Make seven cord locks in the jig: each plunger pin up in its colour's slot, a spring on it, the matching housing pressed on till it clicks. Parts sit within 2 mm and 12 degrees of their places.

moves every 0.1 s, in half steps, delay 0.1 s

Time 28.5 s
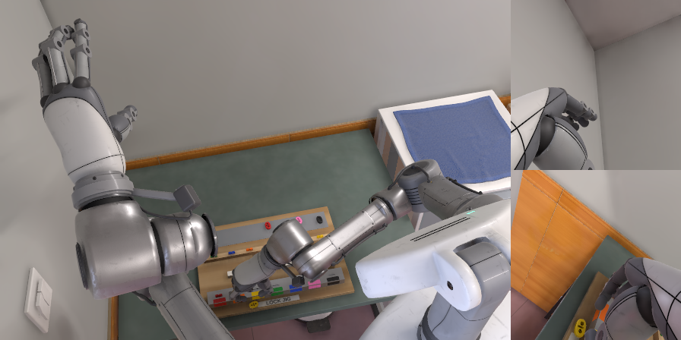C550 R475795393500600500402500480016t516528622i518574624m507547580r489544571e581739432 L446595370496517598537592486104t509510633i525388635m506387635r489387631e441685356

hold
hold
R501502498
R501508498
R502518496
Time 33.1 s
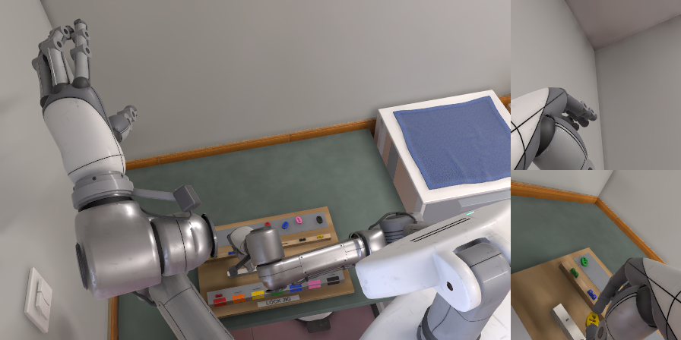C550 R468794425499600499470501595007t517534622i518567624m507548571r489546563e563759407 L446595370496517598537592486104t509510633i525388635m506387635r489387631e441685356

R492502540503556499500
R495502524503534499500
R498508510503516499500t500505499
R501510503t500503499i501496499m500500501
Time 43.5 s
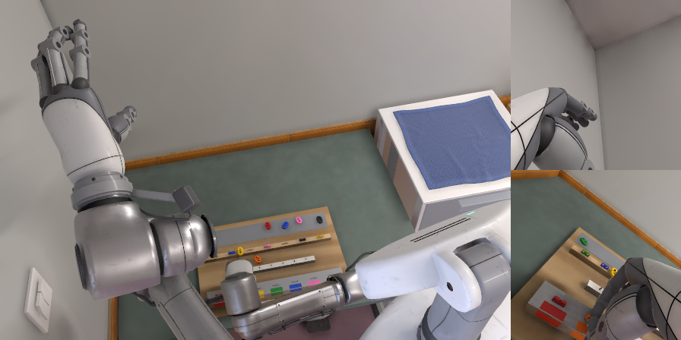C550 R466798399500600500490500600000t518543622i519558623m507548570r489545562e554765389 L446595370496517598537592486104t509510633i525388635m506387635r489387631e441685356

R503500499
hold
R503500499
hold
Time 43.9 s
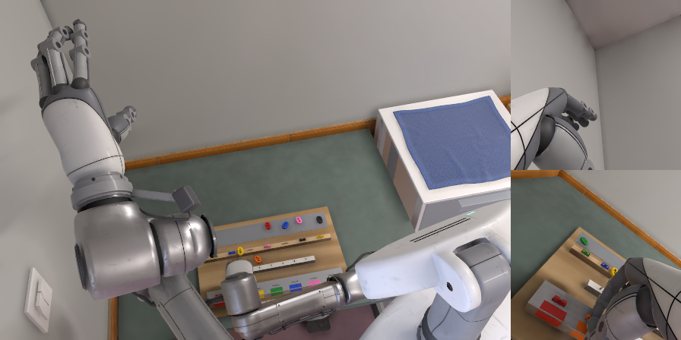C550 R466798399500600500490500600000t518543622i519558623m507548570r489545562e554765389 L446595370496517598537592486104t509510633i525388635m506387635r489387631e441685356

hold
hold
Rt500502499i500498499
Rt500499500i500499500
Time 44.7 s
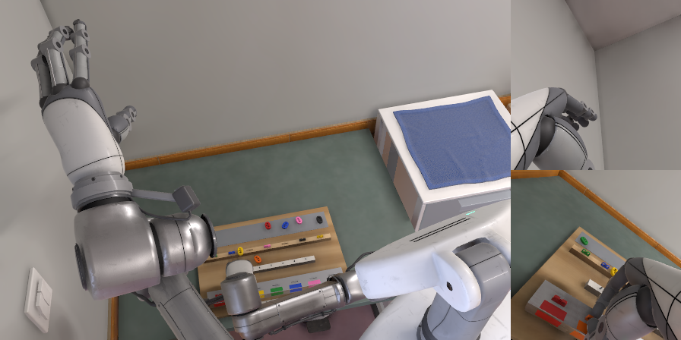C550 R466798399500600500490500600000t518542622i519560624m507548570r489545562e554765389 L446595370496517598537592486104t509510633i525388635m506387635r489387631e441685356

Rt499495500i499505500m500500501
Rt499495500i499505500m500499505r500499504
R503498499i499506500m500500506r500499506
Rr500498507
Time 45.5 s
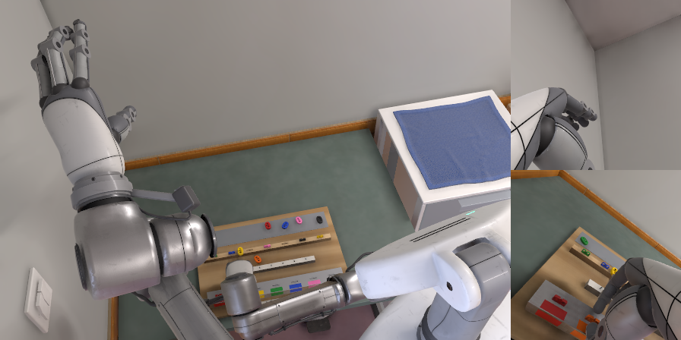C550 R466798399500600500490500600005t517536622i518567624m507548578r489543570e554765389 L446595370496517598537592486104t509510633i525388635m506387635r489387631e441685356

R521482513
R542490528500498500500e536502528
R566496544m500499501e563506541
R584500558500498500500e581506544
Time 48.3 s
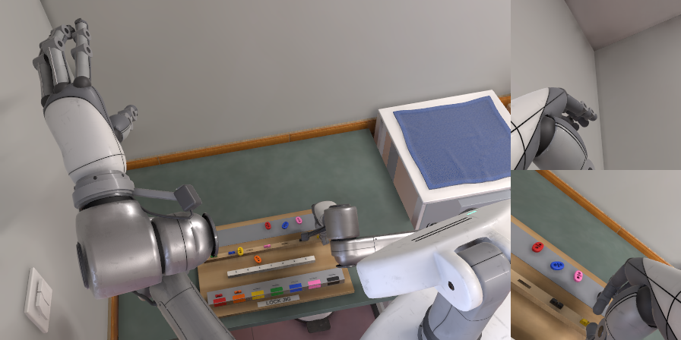C550 R522797440500600499484501599004t517536622i518566623m507547580r489543571e615757409 L446595370496517598537592486104t509510633i525388635m506387635r489387631e441685356

R501512498
R501510498
R499508497
R499504497
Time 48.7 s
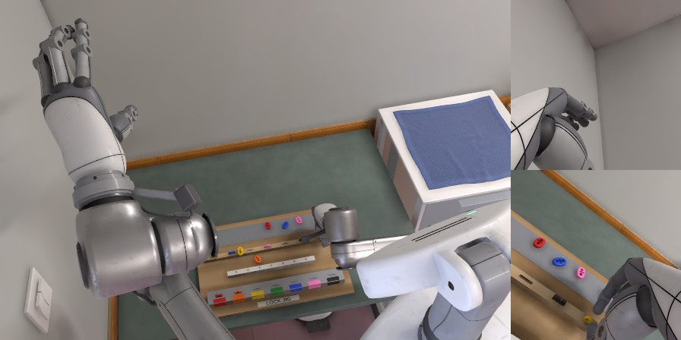C550 R522800440500600499484501599004t517536622i518566623m507547580r489543571e615758408 L446595370496517598537592486104t509510633i525388635m506387635r489387631e441685356

R502504496
hold
R501500498t500501500i500499500
Rt501505500i501496500
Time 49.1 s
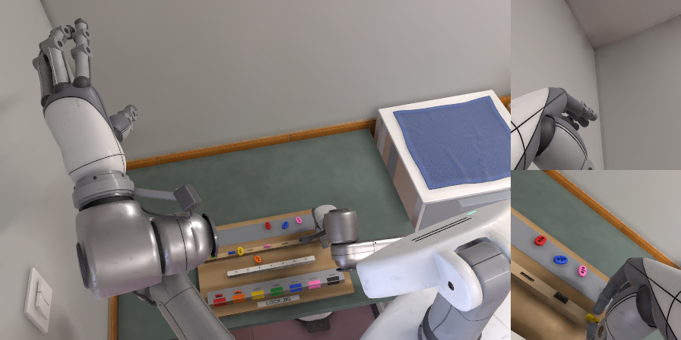C550 R522800440500600499484501599004t517536622i518565623m507547580r489543571e615758408 L446595370496517598537592486104t509510633i525388635m506387635r489387631e441685356

hold
Rt501505500i501495500
Rt501505500i500495500
Rt501505500
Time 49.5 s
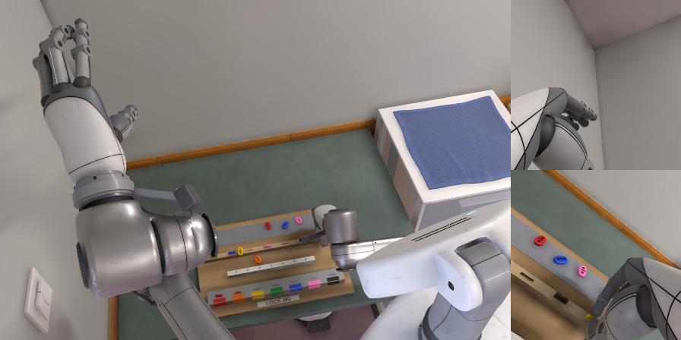C550 R522800440500600499484501599000t518542622i519560624m507547580r489543571e615758408 L446595370496517598537592486104t509510633i525388635m506387635r489387631e441685356

Ri500495500
R501494498t500502499i500498499
R501488498t500504498i501495497m500500497r500500497
R499476497t500504498
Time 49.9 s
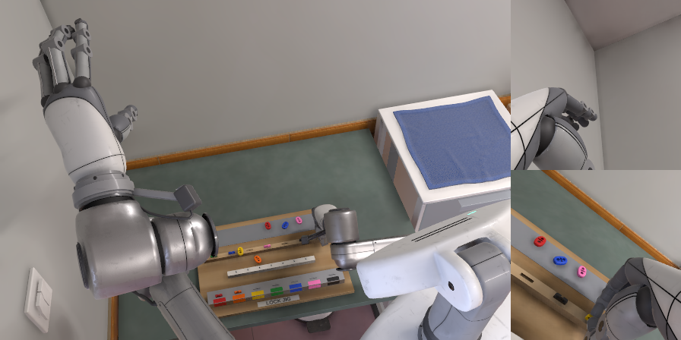C550 R522799440500600499484501599000t518543622i519559624m507547579r489543571e615758408 L446595370496517598537592486104t509510633i525388635m506387635r489387631e441685356

R495468491t500506498i501494497m500500496r500500497
R477472478t500506498i501495498m500500497r500500497
R456484458t500506498m500500497r500500497e446516500
R434492439501502498500t500506498m500500497r500500497e421526492
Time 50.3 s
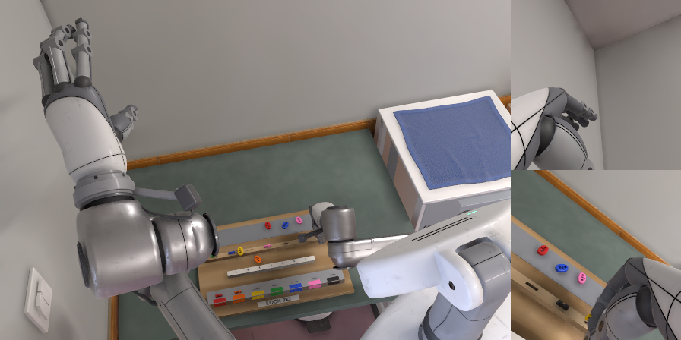C550 R518795436500600499484501599000t519544622i519559624m507547575r489543566e609759408 L446595371496517598537592486104t509510633i525388635m506387635r489387631e441685356

R416496425501504498500t500505498m500500497r500501497e401532479
R409498417500504500500e391530471
R409498415500504500500t500505498m500501497r500501498e391526466
R410498418500504500500e392520462
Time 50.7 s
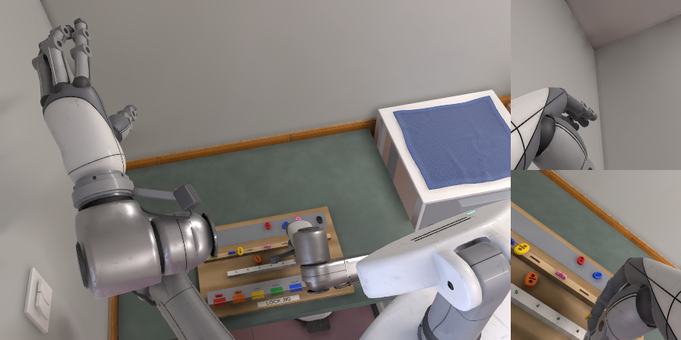C550 R500794420500600500487500599000t519544622i519559624m507547572r489544563e588766403 L446595370496517598537592486104t509510633i525388635m506387635r489387631e441685356

R410498418500504500500t500505498r500501499e394514459
R415498422e403508458
R427498431500502500500e414502461
R450498454e442500472
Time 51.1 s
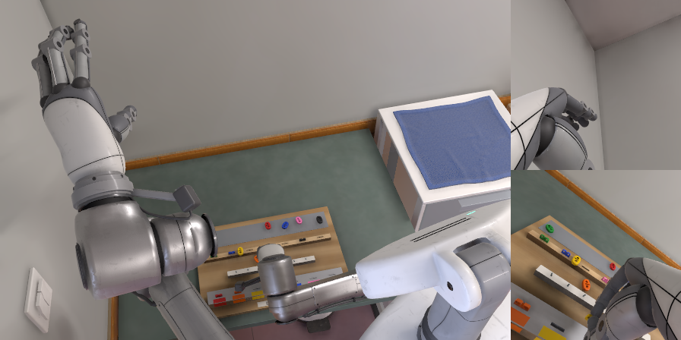C550 R482794404501600500489500599000t519544622i519559624m507548570r489545562e568768394 L446595370496517598537592486104t509510633i525388635m506387635r489387631e441685356

R474498474499502502500e469498485
R491500490
hold
hold
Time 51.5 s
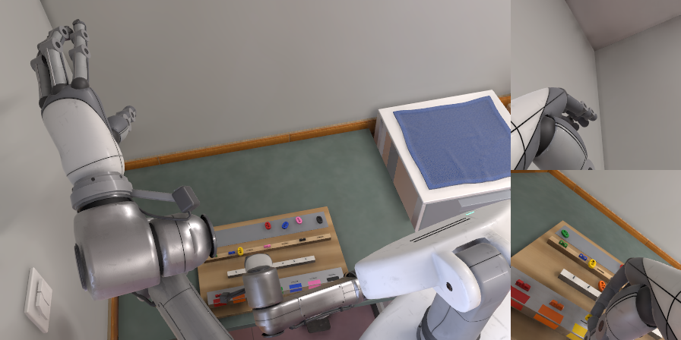C550 R478794401500600500490500600000t519544622i519559624m507548570r489545562e564768392 L446595370496517598537592486104t509510633i525388635m506387635r489387631e441685356

hold
R503498499
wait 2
R504498500
hold
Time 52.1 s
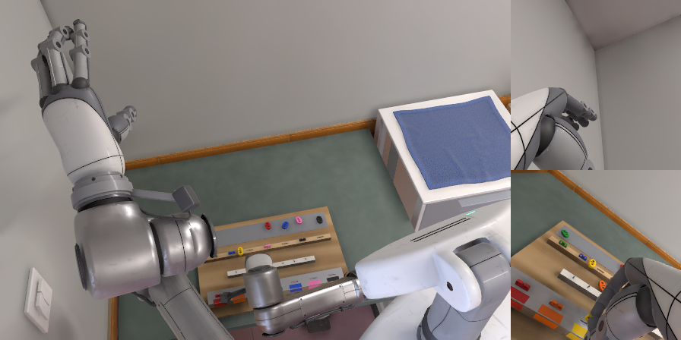C550 R478794401500600500490500600000t519544622i519559624m507548570r489545562e564768392 L446595370496517598537592486104t509510633i525388635m506387635r489387631e441685356

hold
hold
R502506501
R502512501
R503512499
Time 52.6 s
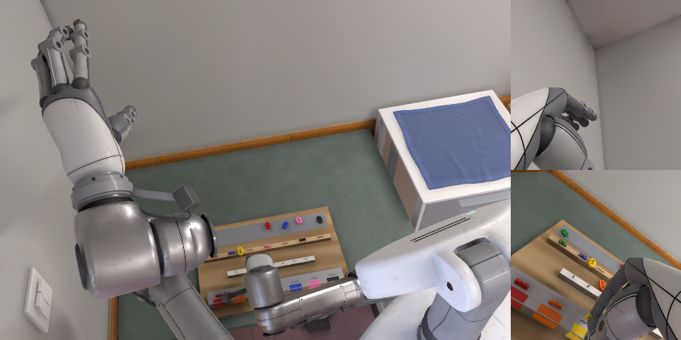C550 R478796401500600500490500600000t519544622i519559624m507548570r489545562e565768392 L446595370496517598537592486104t509510633i525388635m506387635r489387631e441685356

R503510499
R501506498
R501504498
R501504498
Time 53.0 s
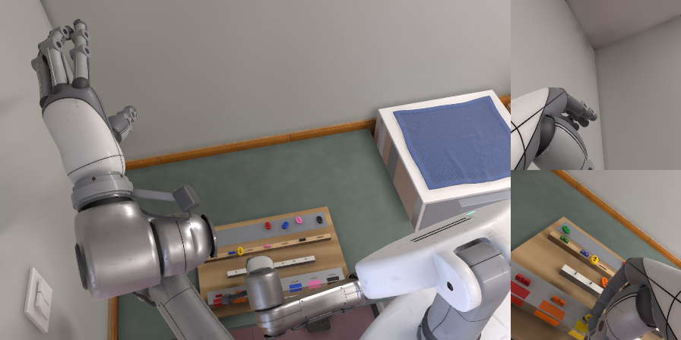C550 R478797401500600500490500600000t519544622i519559624m507548570r489545562e565768391 L446595370496517598537592486104t509510633i525388635m506387635r489387631e441685356

Rt500505498
R502502501t500505499
R501502503t500505499
R501502503t500505499
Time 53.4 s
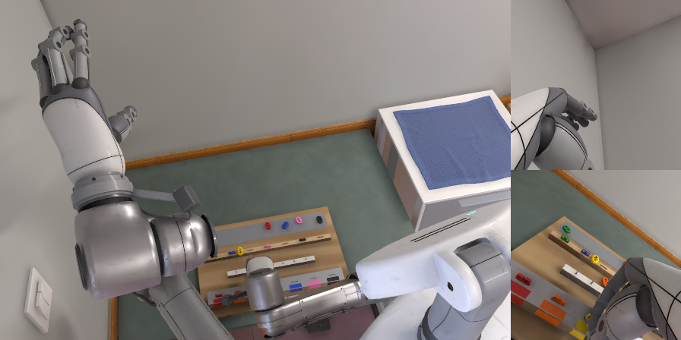C550 R478798401500600500490500600000t519544622i519559624m507548570r489545562e565768391 L446595370496517598537592486104t509510633i525388635m506387635r489387631e441685356

R501502503t500505498
R502502501t500505498
R503502499t500506498
Rt500506498
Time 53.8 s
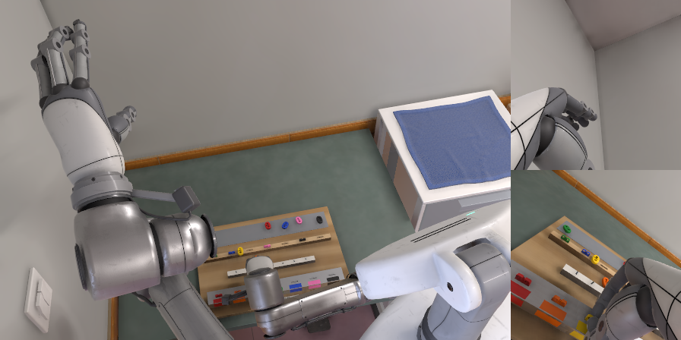C550 R478798401500600500490500600000t518543622i520558624m507548570r489545562e565768391 L446595370496517598537592486104t509510633i525388635m506387635r489387631e441685356

Rt500506498
R503500499t500506498
Rt500506498
Rt500506498
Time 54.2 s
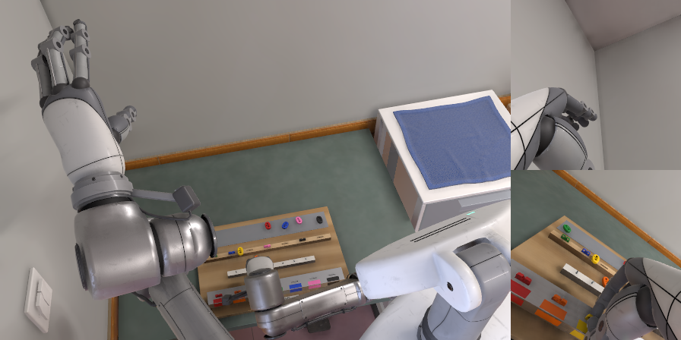C550 R478799401500600500490500600000t518543622i520558624m507548570r489545562e565768391 L446595370496517598537592486104t509510633i525388635m506387635r489387631e441685356

Rt500506498
Rt500504499i501496499
Rt500501500i500499500
Rt500499500i500501500
hold
Rt500499500i500501500
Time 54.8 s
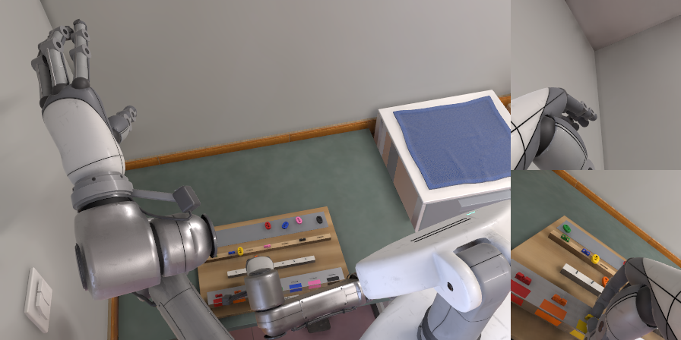C550 R478799401500600500490500600000t518542623i520559623m507548570r489545562e565768391 L446595370496517598537592486104t509510633i525388635m506387635r489387631e441685356

Rt500499500i500502500
Rt499497500i499504500
Rt499493499i499508500m500499503r500499503
Rt499492499i499508500m500499506r500499505
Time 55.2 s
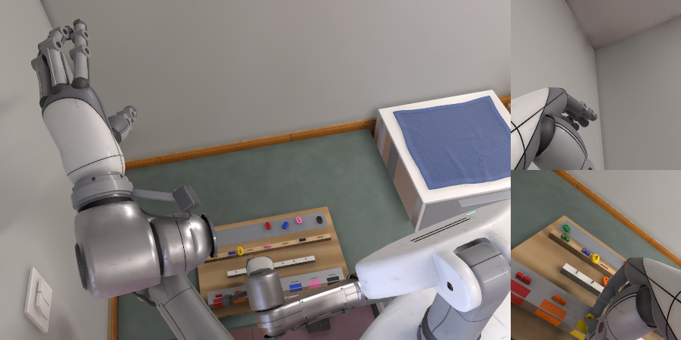C550 R478799401500600500490500600000t518539622i519562623m507548570r489545563e566768391 L446595370496517598537592486104t509510633i525388635m506387635r489387631e441685356

Rt499494500i499507501m499500507r500499506
Rt500499500i499505501m499500506r500499506
R501496498i499503501m499500504
R500492500t500502500i499502501
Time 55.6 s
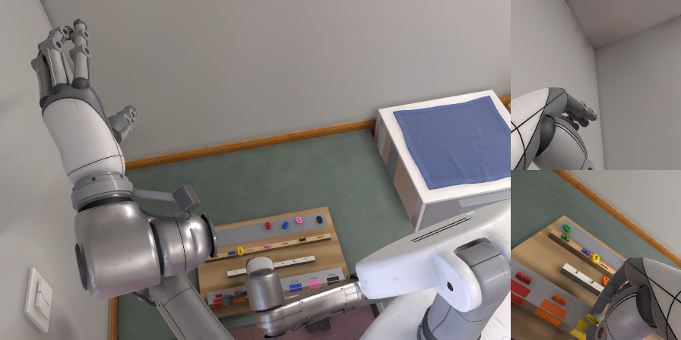C550 R478798401500600500490500600008t517535622i518569623m507547578r489544570e565768391 L446595370496517598537592486104t509510633i525388635m506387635r489387631e441685356

R499484502i499500501m500500502r500500501
R496480505i500497500
R481484516500498500500i501496499
R463492532i501496499e469480524
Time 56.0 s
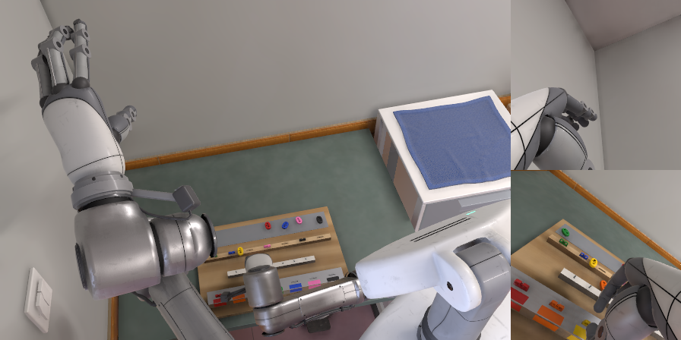C550 R477796403500600500490500599006t517536622i518568624m507546580r489544571e563767392 L446595370496517598537592486104t509510633i525388635m506387635r489387631e441685356

R443498550500496500500e455472531
R430500564500496500500i500499500e446464532
R424498570502494501500e440460530
R422498570501494503500e439456527
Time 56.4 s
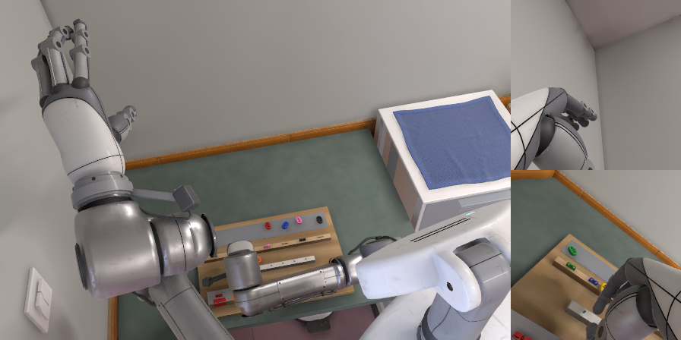C550 R460796417501600500486500599005t517536622i519566624m507547580r489544571e553760398 L446595370496517598537592486104t509510633i525388635m506387635r489387631e441685356

R429498564501496503500e443458524
R439496555501496503500
R459496537
R479498520
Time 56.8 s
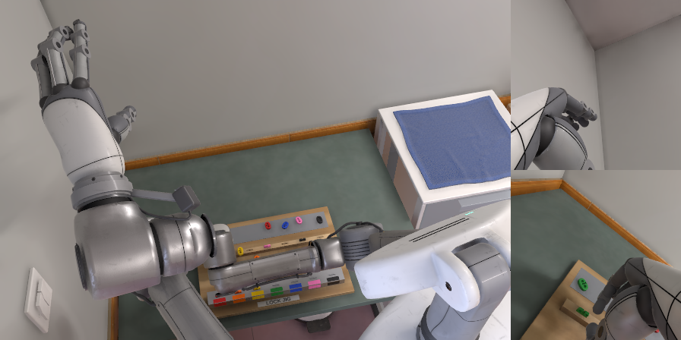C550 R449796427501600500484501599005t517536622i519566624m507547580r489544571e542753402 L446595370496517598537592486104t509510633i525388635m506387635r489387631e441685356

hold
R502498501
hold
hold
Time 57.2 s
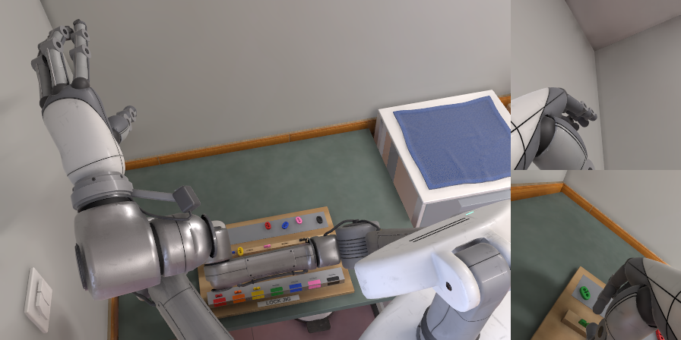C550 R449796428500600500484500599005t517536622i519566624m507547580r489544571e542752402 L446595370496517598537592486104t509510633i525388635m506387635r489387631e441685356

R501504498
R501510498
R501514498
R503512499
R503510499
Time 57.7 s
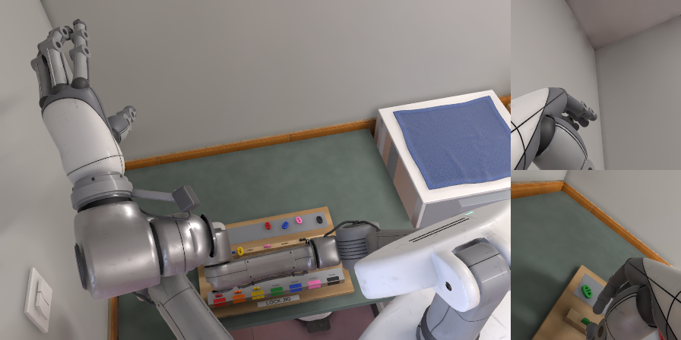C550 R448798428500600500484500599005t517536622i519566624m507547580r489544571e542753401 L446595370496517598537592486104t509510633i525388635m506387635r489387631e441685356

R503508499
R503506499
R503504499
hold
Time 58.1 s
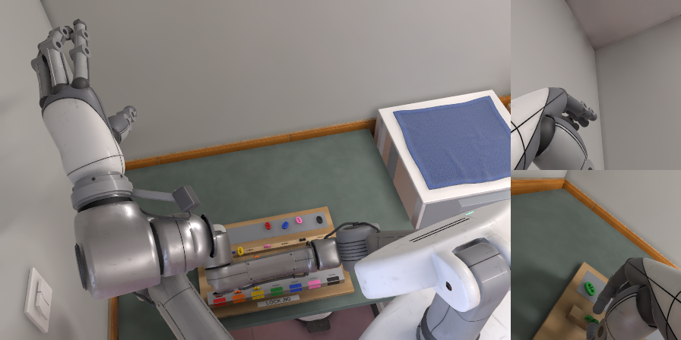C550 R448800428500600500484500599005t517536622i519566624m507547580r489544571e542753401 L446595370496517598537592486104t509510633i525388635m506387635r489387631e441685356

R500500500
Rt500501500i500499500
Rt501504500i500495500
R503498499
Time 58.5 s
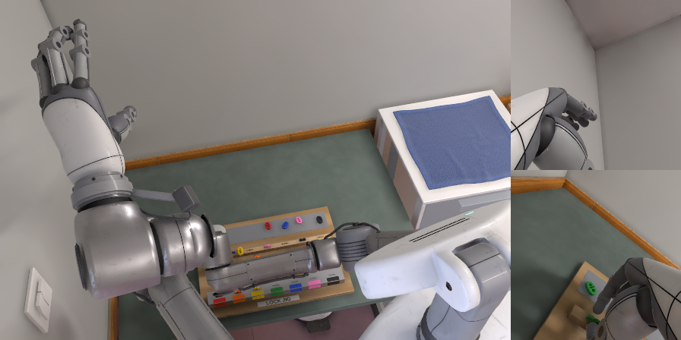C550 R448801428500600500484500599004t517536622i519566624m507547580r489544571e542753401 L446595370496517598537592486104t509510633i525388635m506387635r489387631e441685356

Rt500504500i500495500
Rt501504500i501495500
Rt501504500i501495500
Rt501504501i500499500
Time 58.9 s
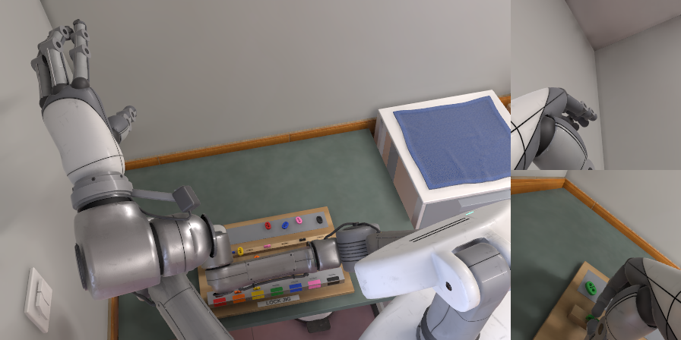C550 R448801428500600500484500599000t518541622i519561624m507547580r489544571e542753401 L446595370496517598537592486104t509510633i525388635m506387635r489387631e441685356

Rt499500500i500498499
Rt500502498i500495497m500500499r500500499
R503496499t500504498i501493497m500500496r500500497
R503490499
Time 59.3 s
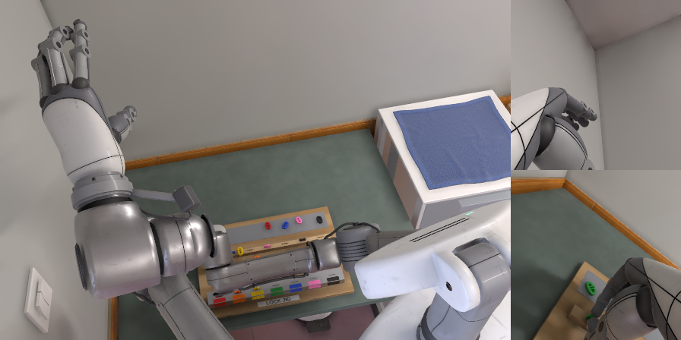C550 R448801428500600500484500599000t518542622i519561625m507547579r489544571e542753401 L446595370496517598537592486104t509510633i525388635m506387635r489387631e441685356

R503478497t500504499m500500496r500500497
R506470496t500504498m500500497r500500497
R517472490t500505498m500500497r500500497
R534480481t500505498m500500497r500500497
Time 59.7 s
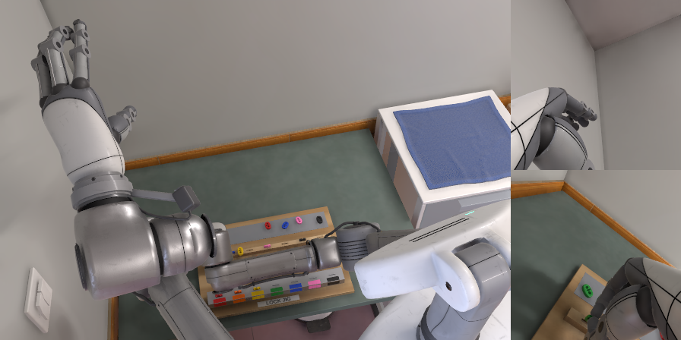C550 R449796427500600500484500599000t518543622i519558624m507547574r489544567e543753401 L446595370496517598537592486104t509510633i525388635m506387635r489387631e441685356

R559490466500502500500t500504499m500500497r500501497e543522500
R580496453500504500500e560532496
R591498446m500501498r500501498
R594500444499504497500
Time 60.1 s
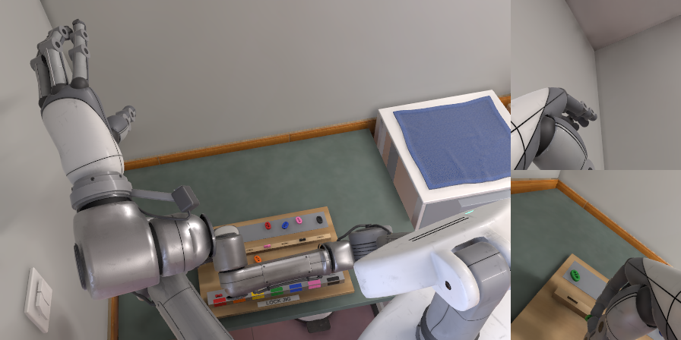C550 R462794420499600500486499599000t518543622i519558624m507547571r489545563e556760401 L446595370496517598537592486104t509510633i525388635m506387635r489387631e441685356

R597500442499504497500
R594500444499506497500e569532479
R588500449e563526483
R575500455499504497500e552520483
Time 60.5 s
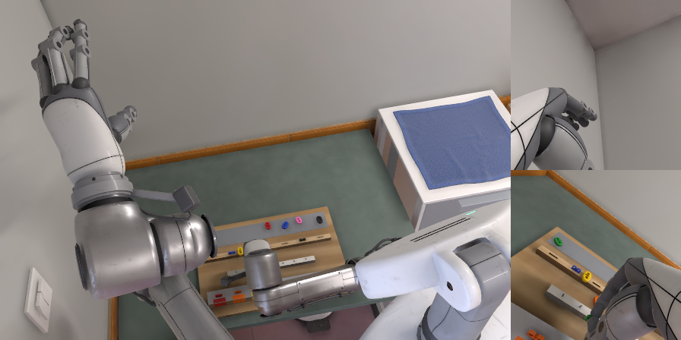C550 R481794408499600500489500599000t518543622i519558624m507548570r489545562e571768396 L446595370496517598537592486104t509510633i525388635m506387635r489387631e441685356

R551500469
R526500483
R511502494
R503500497
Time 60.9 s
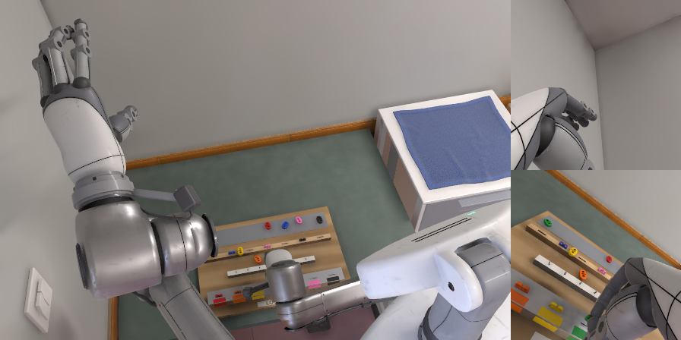C550 R490794403500600500490500599000t518543622i519558624m507548570r489545562e576769394 L446595370496517598537592486104t509510633i525388635m506387635r489387631e441685356

hold
hold
R501502498
R501508498
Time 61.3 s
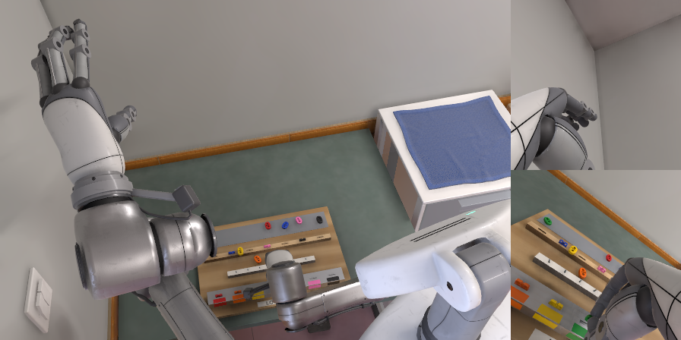C550 R491795403500600500490500599000t518543622i519558624m507548570r489545562e576770393 L446595370496517598537592486104t509510633i525388635m506387635r489387631e441685356

R501510498t500505498m500500499r500501499
R500508500
R502506501
R503506499
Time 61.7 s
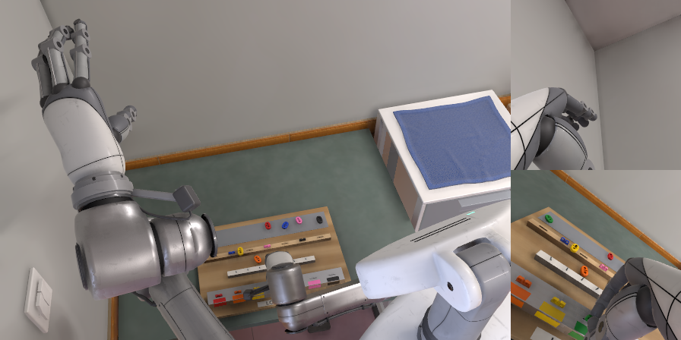C550 R490797403500600500490500599000t518543622i519558624m507548570r489546561e576770393 L446595370496517598537592486104t509510633i525388635m506387635r489387631e441685356

R503504499
R501504498
R500502500
hold
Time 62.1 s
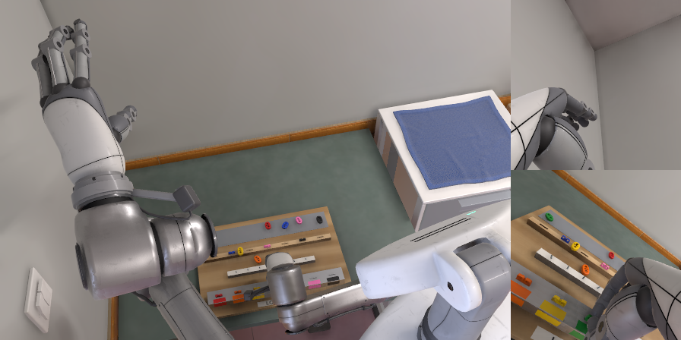C550 R490798403500600500490500599000t518543622i519558624m507548569r489546561e577770393 L446595370496517598537592486104t509510633i525388635m506387635r489387631e441685356

R501500503
hold
hold
R501500498
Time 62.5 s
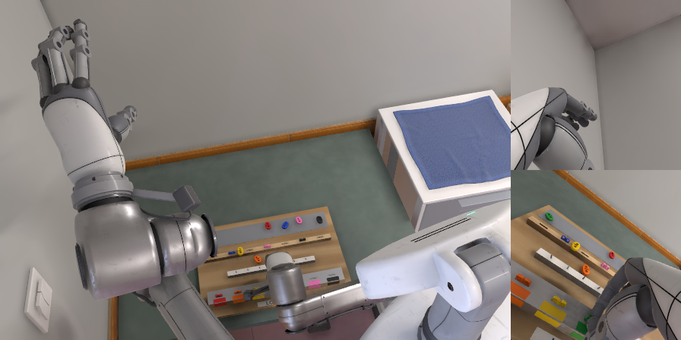C550 R490798403500600500490500599000t518543622i519558624m507548569r489546561e577770393 L446595370496517598537592486104t509510633i525388635m506387635r489387631e441685356

hold
R502502496
hold
hold
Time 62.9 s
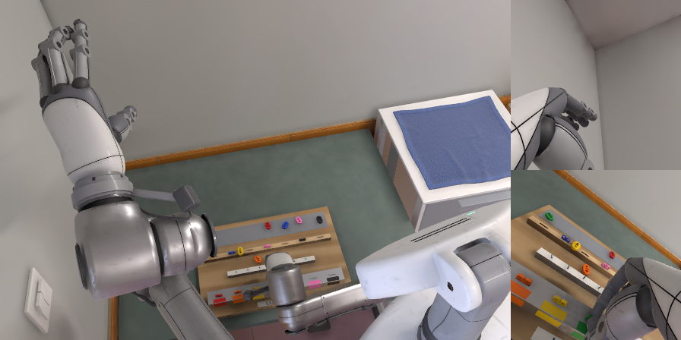C550 R490798403500600500490500599000t518543622i519558624m507548569r489546561e577770393 L446595370496517598537592486104t509510633i525388635m506387635r489387631e441685356

hold
hold
hold
hold
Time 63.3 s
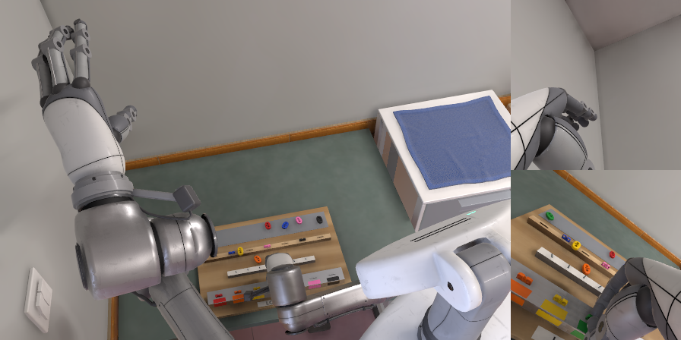C550 R490798403500600500490500599000t518543622i519558624m507548569r489546561e577770393 L446595370496517598537592486104t509510633i525388635m506387635r489387631e441685356

hold
Rt500502499i500498499
Rt500501500i500499500
Rt500499500i500501500
Rt500499500
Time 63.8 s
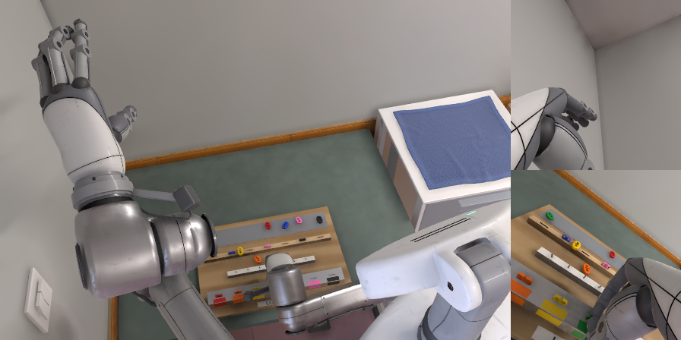C550 R490798403500600500490500599000t518542622i519559624m507548569r489546561e577770393 L446595370496517598537592486104t509510633i525388635m506387635r489387631e441685356

Rt500499500i500502500
Rt500499500
Rt499495500i499506500m500500501
Rt499494500i499507500m500499505r500498505
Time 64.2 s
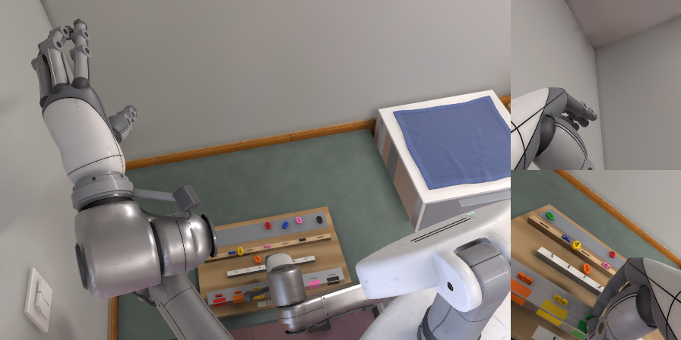C550 R490798403500600500490500599000t518540622i519561623m507548569r489546561e577770393 L446595370496517598537592486104t509510633i525388635m506387635r489387631e441685356

Rt499496500i499508500m500499507r500499506
Ri499505500m500499508r500499506
R500498500m500500502r500499505
R500494500m500500502r500499504
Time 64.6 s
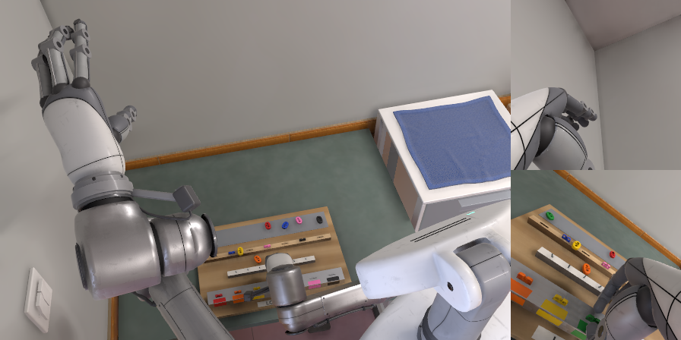C550 R490798403500600500490500599006t517536622i518569623m507547577r489544569e577770393 L446595370496517598537592486104t509510633i525388635m506387635r489387631e441685356

R500488500i500499500m500500502
R498482499i500498500
R490482509i500497500m500500502
R472488525502498501500e474486522
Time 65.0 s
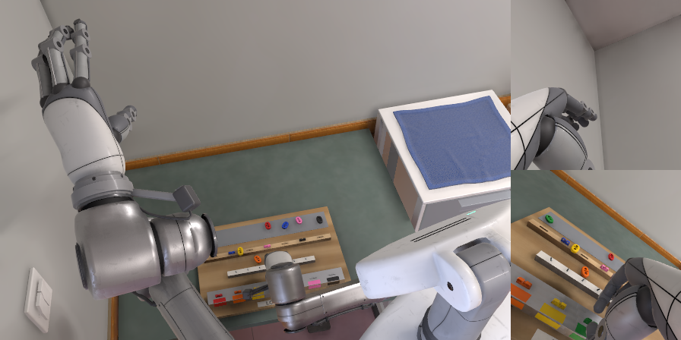C550 R489796404500600500490500599005t517536622i518567623m507546579r489543571e575770393 L446595370496517598537592486104t509510633i525388635m506387635r489387631e441685356

R452494543m500501501e462478530
R435498558500496500500e450472533
R425500567500494500500e443468533
R421500571e439464533
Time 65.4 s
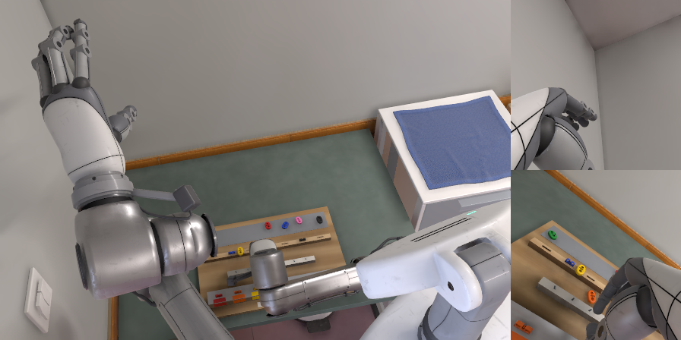C550 R477796415501600500487500599005t517536622i518566623m507547580r489543571e565764400 L446595370496517598537592486104t509510633i525388635m506387635r489387631e441685356

R425498567501496503500e440464530
R433498559501496503500e446466526
R449498546501496503500
R470496527
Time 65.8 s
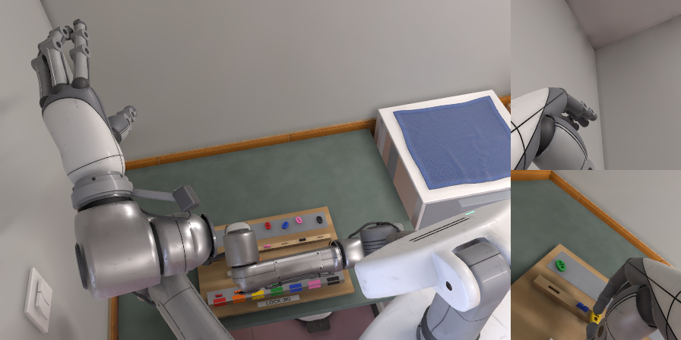C550 R462796428501600500485500599005t517536622i518566623m507547580r489543571e554757405 L446595370496517598537592486104t509510633i525388635m506387635r489387631e441685356

R487496512
hold
hold
hold
hold
